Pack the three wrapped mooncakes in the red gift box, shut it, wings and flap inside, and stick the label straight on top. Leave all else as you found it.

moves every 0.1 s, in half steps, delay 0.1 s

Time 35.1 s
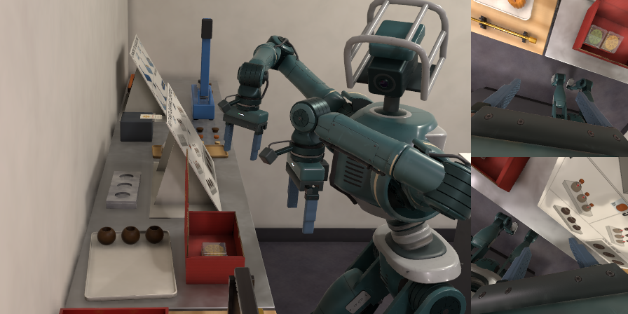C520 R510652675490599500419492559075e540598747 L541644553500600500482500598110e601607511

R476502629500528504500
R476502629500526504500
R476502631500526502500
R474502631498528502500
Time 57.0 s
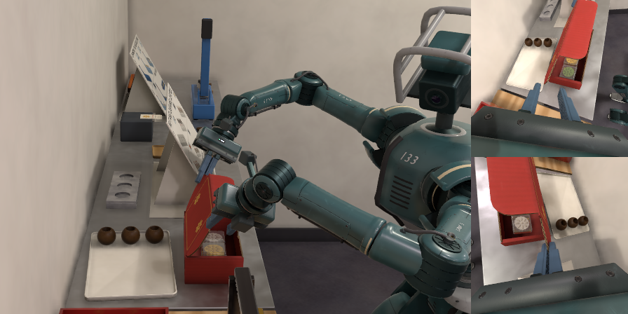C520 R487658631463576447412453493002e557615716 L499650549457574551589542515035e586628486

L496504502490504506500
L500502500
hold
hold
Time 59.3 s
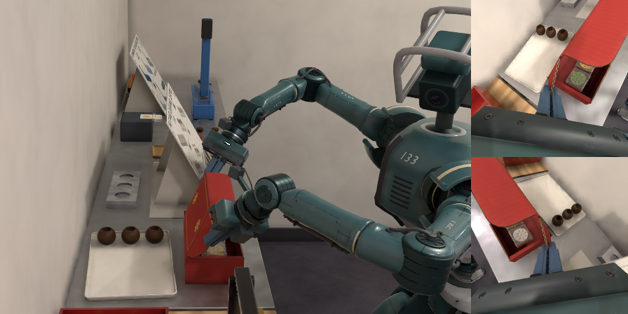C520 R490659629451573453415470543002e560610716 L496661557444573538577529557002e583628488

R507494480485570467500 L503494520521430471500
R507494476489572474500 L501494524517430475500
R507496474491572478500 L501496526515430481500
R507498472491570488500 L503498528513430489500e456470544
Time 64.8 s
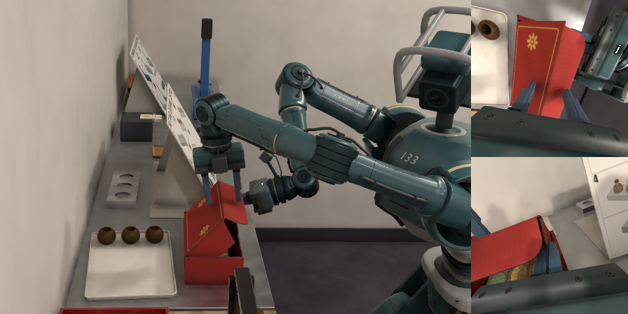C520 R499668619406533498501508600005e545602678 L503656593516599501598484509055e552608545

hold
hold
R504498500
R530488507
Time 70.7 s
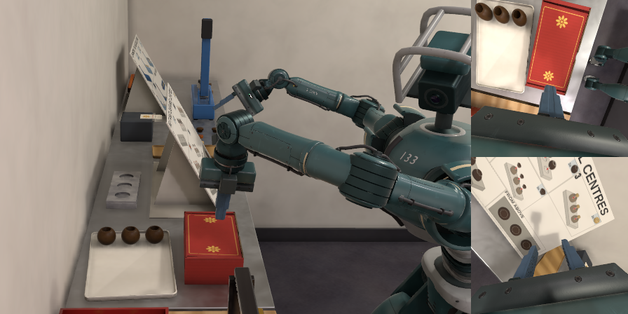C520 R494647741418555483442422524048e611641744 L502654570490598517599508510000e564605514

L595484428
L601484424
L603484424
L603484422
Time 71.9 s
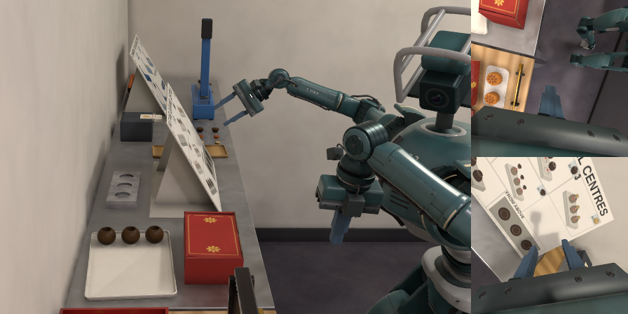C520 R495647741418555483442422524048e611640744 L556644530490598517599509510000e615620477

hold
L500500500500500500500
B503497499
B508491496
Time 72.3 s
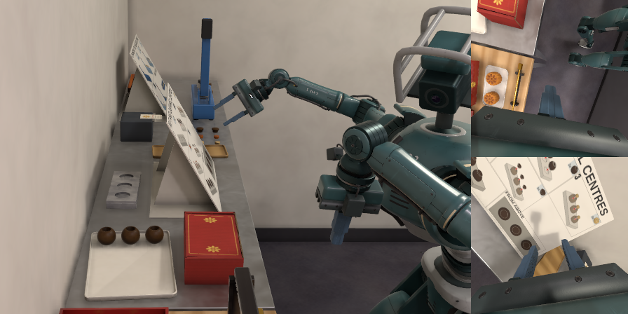C520 R495647741418555483442422524048e611640744 L556644531490598517599509510000e615620477

B514485492
B520480489
B525475487
B528470486
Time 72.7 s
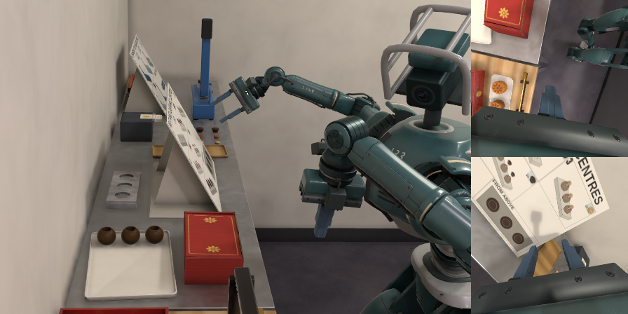C520 R490647752418555486443422526048e606640752 L545644540490598517599509507000e602620485

B531466484
B534464482
L500500500 B535463481
B536462481
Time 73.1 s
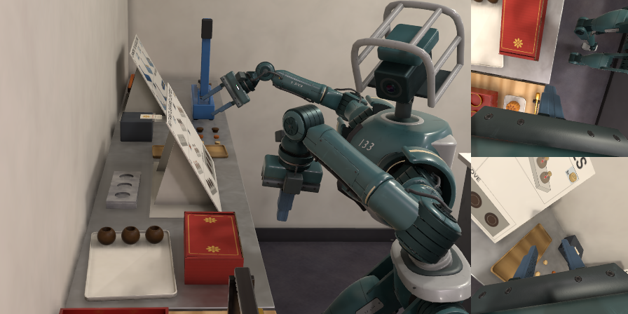C520 R482647773417555490444422529048e598640767 L527644558491598517600508502000e581620501

B535463482
B534465482
B531467484
B527471485
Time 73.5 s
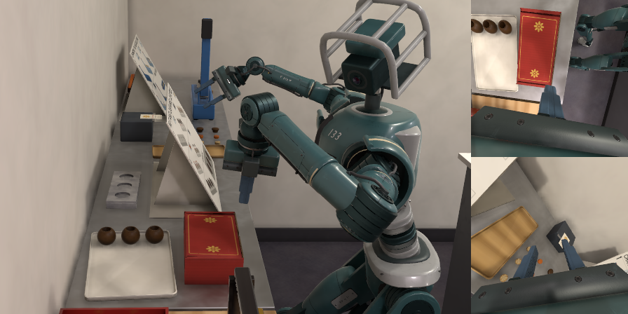C520 R475647795417555494446422532048e591640783 L509644578492598518600508497000e560620517

B523475488
B518481490
B513486493
B508492496
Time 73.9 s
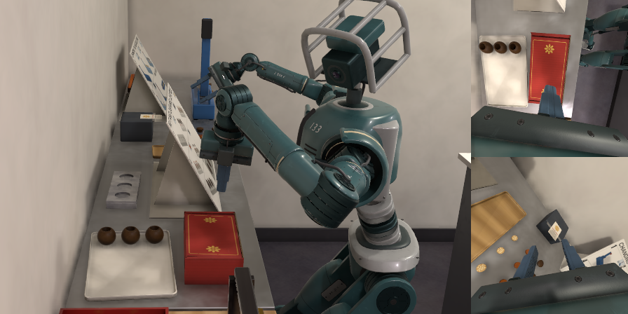C520 R472647808417555496447422533048e588640792 L499644590493598518599508494000e549620527

hold
hold
hold
hold
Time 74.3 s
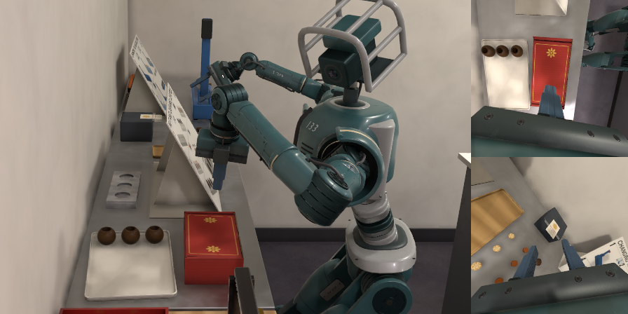C520 R472647808417555497447422533048e587640792 L498644590493598518599509494000e548620528

hold
hold
hold
R474516507510492500500
R443534514520484501500
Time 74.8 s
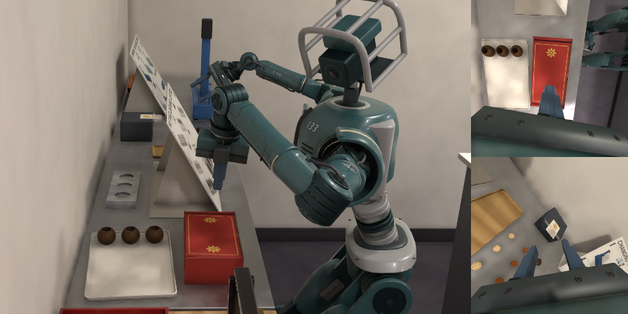C520 R472647808416555496447422533048e586639793 L498644590493598518599509494000e548620528

R419550519528476499500
R411554520532474501500
R415552518532474501500e408458494
R429544515528480501500
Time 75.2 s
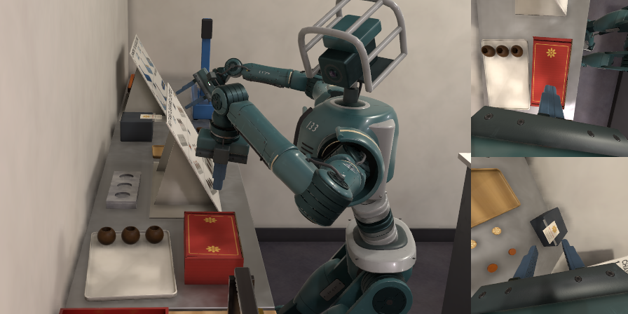C520 R455657812417556493444418507048e570628793 L498644590493598518599509494000e548620528

R458528508516488501500
R484508503
hold
hold
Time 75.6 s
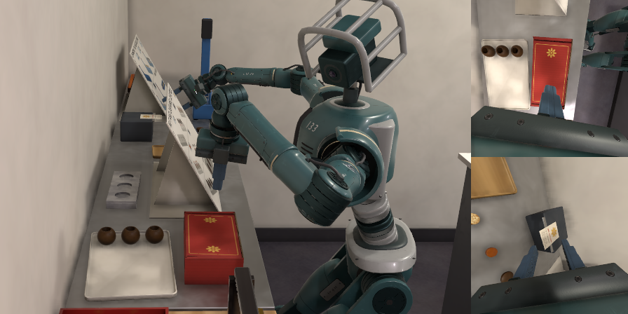C520 R448662813418556492444417495048e564627792 L498644590493598518599509494000e548620528

R480516495
R462530490
R456536490
R464526496500500500460
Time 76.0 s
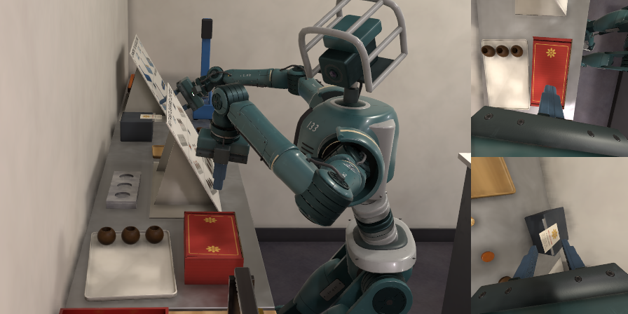C520 R443666812418556492444417495048e557627790 L498644590493598518599509494000e548620528

R480514499500500500460
R492504500500500500460
R500500500500500500464
hold
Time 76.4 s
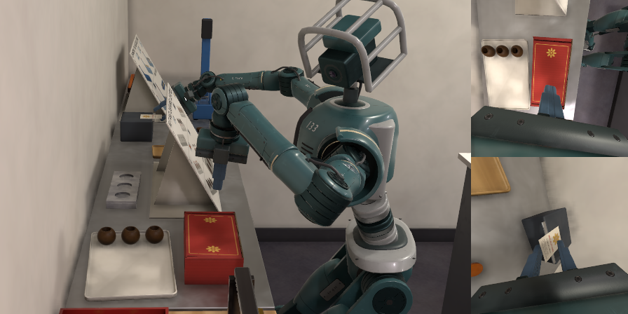C520 R439669812418556492444417495027e554628789 L498644590493598518599509494000e548620528

hold
hold
hold
R500496500500500502500
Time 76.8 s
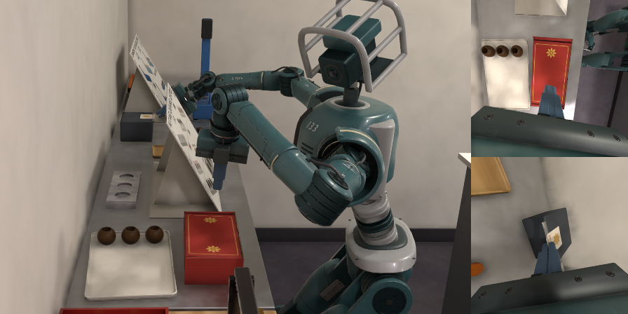C520 R439669812418556492444417495000e554628789 L498644590493598518599509494000e548620528

R504478500500500506500
R510458500500500508500
R516444503500502510500
R514444499500502510500
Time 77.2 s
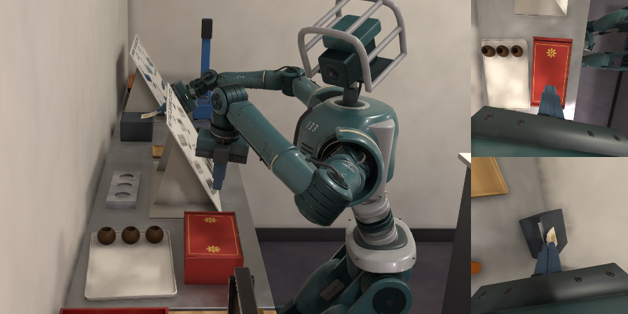C520 R440665812416553492447415495000e556628790 L498644590493598518599508494000e548620528

R507442478
R498436456500500504500
R493424438500502502500
R493416428
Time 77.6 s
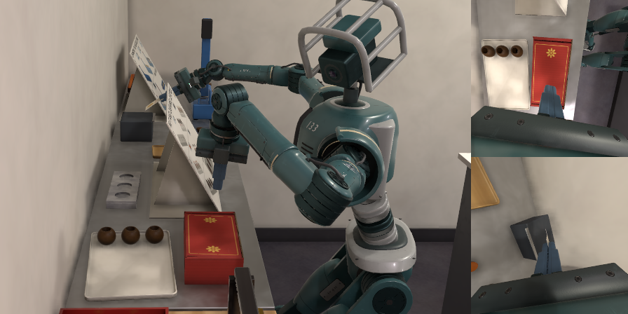C520 R442652808413549493451413495000e562625791 L498644590493598518599509494000e548620528

R491410424500502502500
R491408424498504502500
R491408424
R493408422500504500500
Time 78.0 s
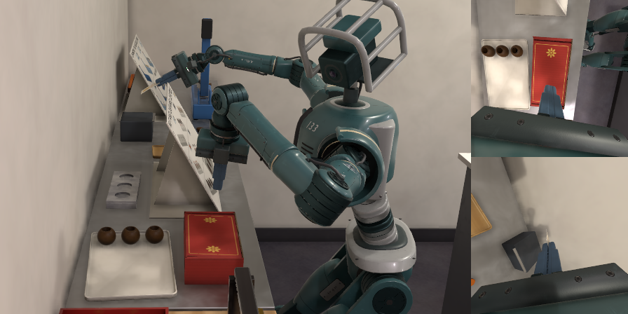C520 R440631790412548495452412497000e562618790 L498644590493598518599509494000e548620528

R493408424500504502500e483450483
R493408422
R495412420500502502500
R502420414
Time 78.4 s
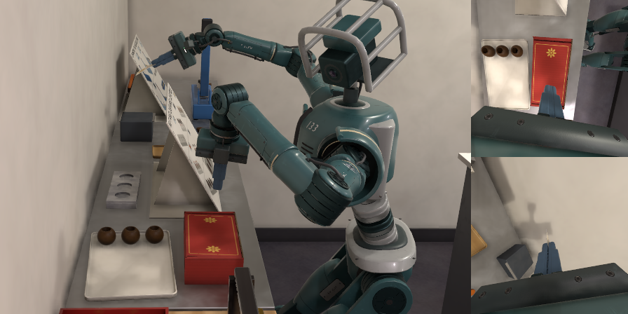C520 R439612774412547497453412498000e558607786 L498644590493598518599509494000e548620528

R514434407500504502500
R528450399
R537464393e505460482
R541472394500502500500e505458478
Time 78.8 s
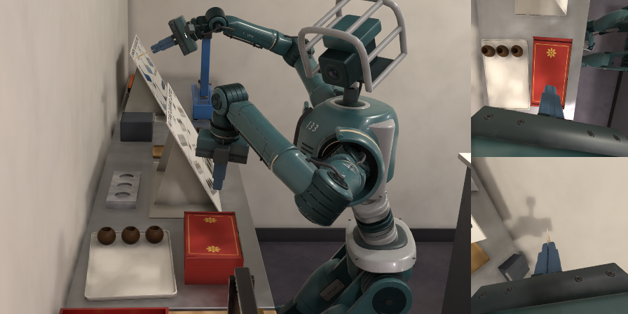C520 R443599754411546499454411499000e557599782 L498644590493598518599509494000e548620528

R538478406e503462478
R531482423500502500500e495476484
R518488455
hold
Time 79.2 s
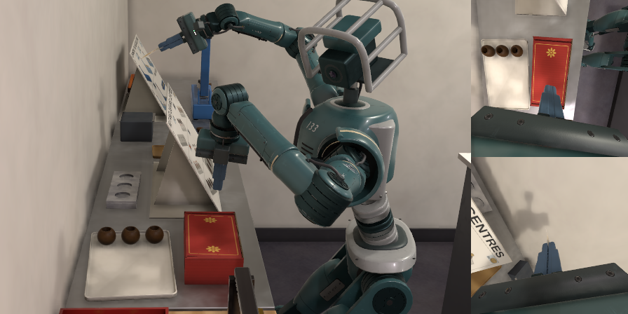C520 R451595736411546501454411499000e557593778 L498644590493598518599509494000e548620528

hold
hold
B498502501
B495505503
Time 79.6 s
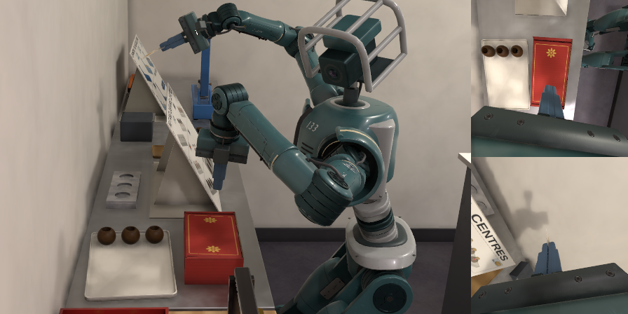C520 R451595735411546500454411499000e557593778 L498644590493598518599509494000e548620528

B489511506
B483517509
B478523512
B474527515
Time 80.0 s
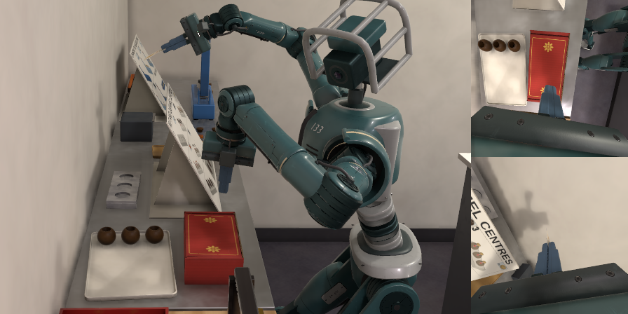C520 R454595727411546499454411499000e560593770 L504644583492598518600508496000e557620520

B470531517
B466533519
B464535520
B463536520
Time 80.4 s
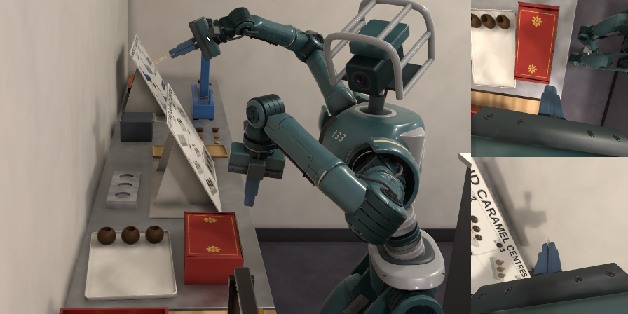C520 R462595706411546494454411496000e566593754 L520644565491598518600508501000e577620504

B464537520
B465536520
B467533519
B470530517
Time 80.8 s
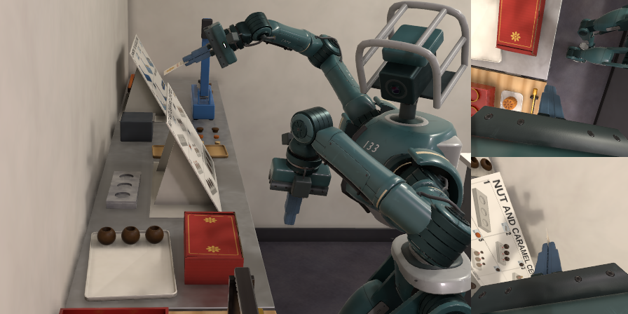C520 R474595682412546489454411493000e575593737 L540644545490598517599509507000e600620488

B474526514
B478522512
B483517509
B489511507
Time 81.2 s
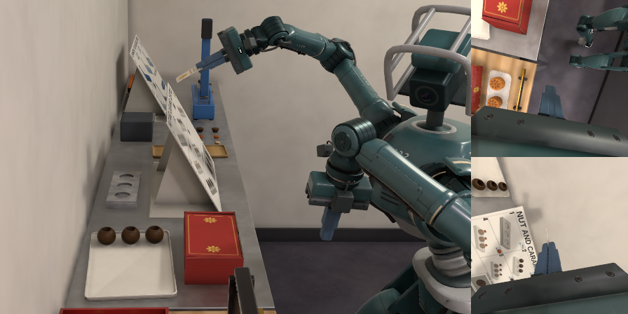C520 R483595667412546485455411492000e581593726 L554644532490598517599509511000e615620479

B495505503
hold
hold
hold
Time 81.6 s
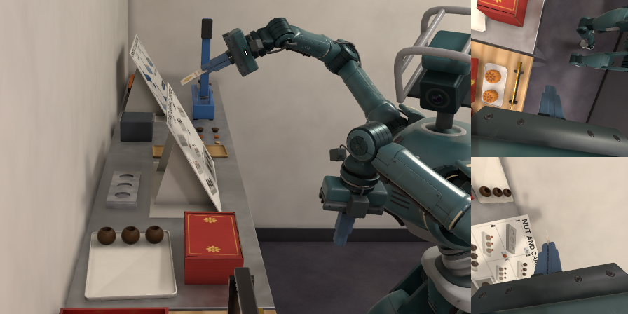C520 R485595664413546485455411491000e581593725 L557644530490598517599509512000e617620477

hold
R515522479 L473508525
R532546457500502500500 L442514552
R543566442 L419522573
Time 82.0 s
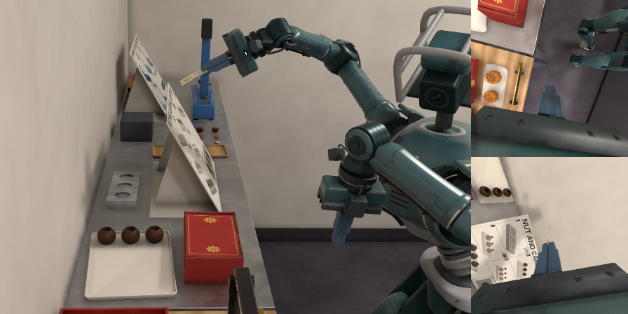C520 R487598661413546485455411491000e581593725 L554645533490598516599509512000e611617479

R549572432500504502500 L408524582
R553576426 L402526588500502500500e396456554
R553576426500502502500 L400526588e397462564
R551578428498504500500e472472459 L400526588e401474570
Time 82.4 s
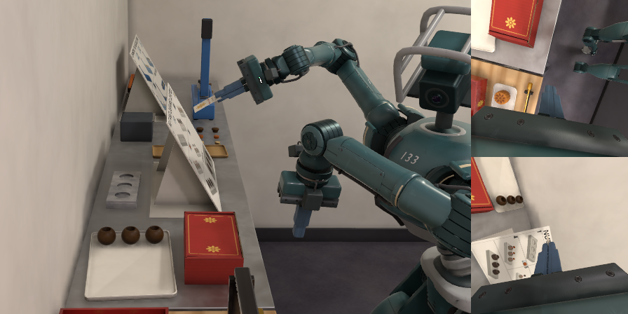C520 R497613647412545487456411492000e578591721 L535650550491598516599508511000e589608490

R551578426e464468444 L400526588502500502500e405486576
R545578422500502500500 L400526588e408494584
R536578419500502500500 L400526588e414500590
R516578417500504502500 L400526588502502502500
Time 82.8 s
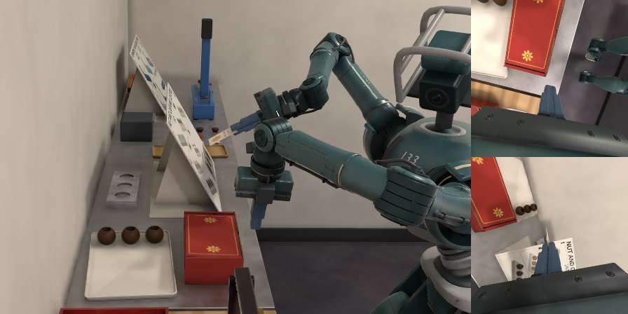C520 R507629632411544489456410493000e569585707 L514656568491598516599508511000e570606507

R498578414 L402526586
R484576411498502500500 L413524578
R478574411498504500500 L427518565500500502500
R478574409e447534382 L456508538
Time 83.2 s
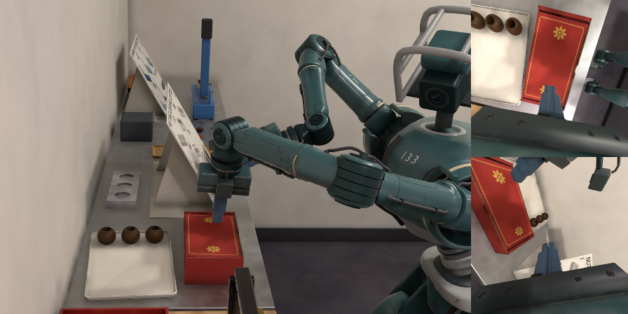C520 R507645614410544491457410495000e553588683 L495661584491598517599508510000e556610528

R478572411500502502500 L483502513
R481564421500502502500
R485552437
R489530466
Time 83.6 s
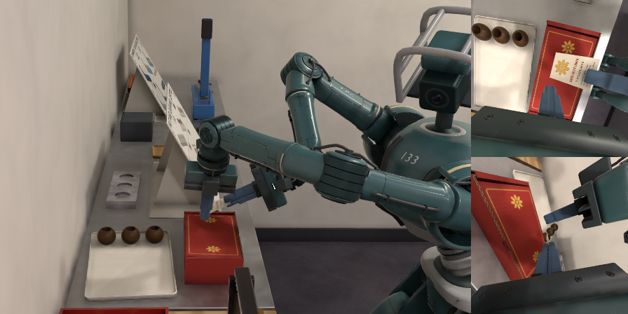C520 R503658598410543492458410496000e547595666 L492662587490598517599508510000e555610531

R495510488
hold
R500500500
R500502500 L500502500
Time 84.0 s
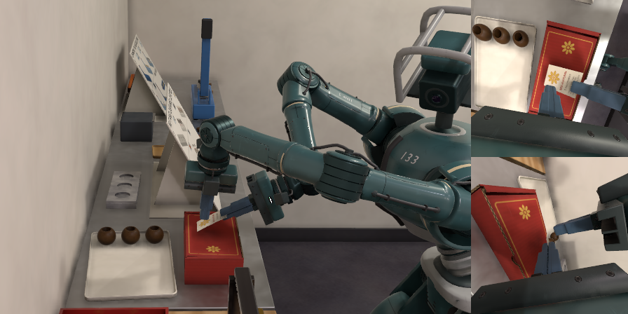C520 R502662593410542493458409496000e546598661 L492662588490598517599509510000e555610530

R500514500 L500512508
R498528500 L499524518
R500532500 L499536526
R504526500 L499540526
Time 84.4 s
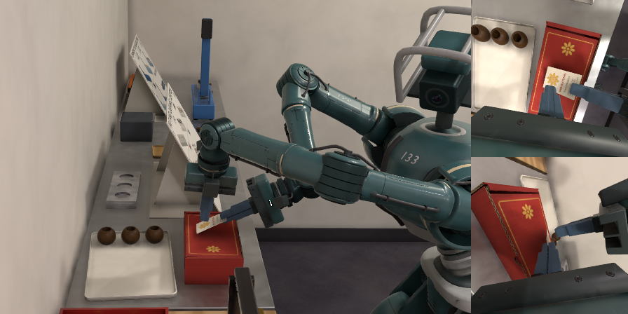C520 R501666593410543492458410496000e544601659 L491665590490598517599508510000e554612532

R504516502500498500500 L499536518
L500532508
L500526502
R500498500500500500514 L500522500
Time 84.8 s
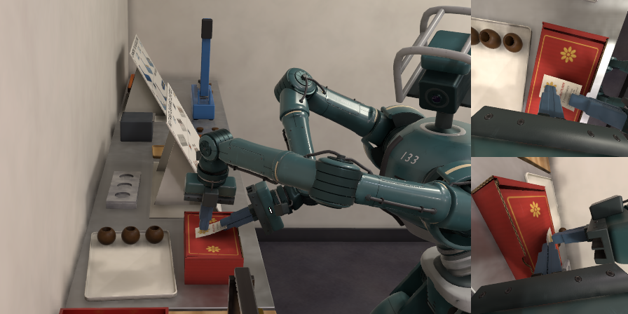C520 R502668593410542492458409496000e544602659 L491673593490598517599509510000e553615534

L500514500
R500500500
L500508500
R504500500
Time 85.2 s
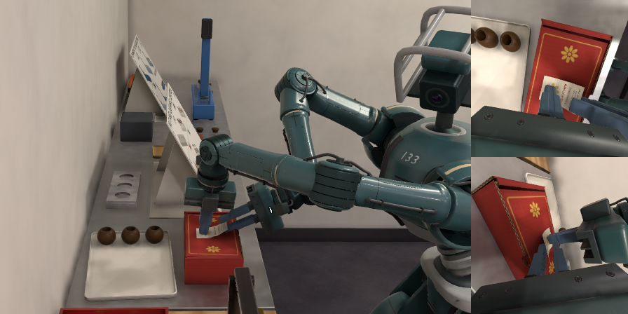C520 R502668593410542492458409496015e544602659 L491674593490598517599509510000e553616533

R522488501
R540476506500500500526 L500506500
R551464526e517462519 L500494500
R554456552 L504482500
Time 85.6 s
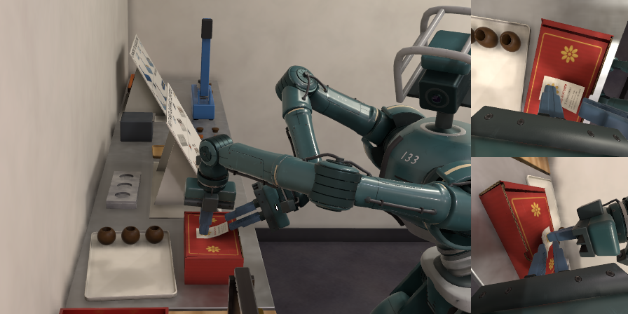C520 R508665594410542491458409496022e546598661 L491674593490598517599509510000e553616533

R545450580 L524482503
R530452599 L542496504
R520458595 L532514501
R517466579e536474586 L512522501
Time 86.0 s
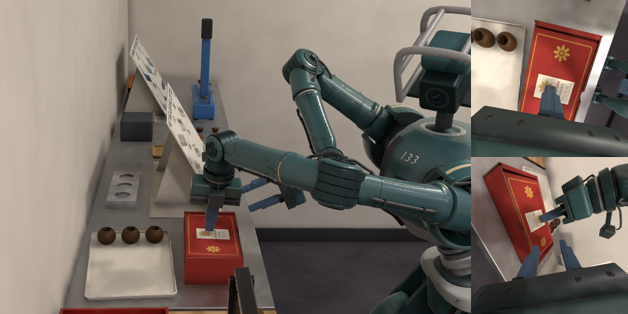C520 R516655611410542491458409496041e551590680 L497672594490598517599509510000e554614530

R510480546 L500518500
R503494518 L500504500
L500492500
L504482500
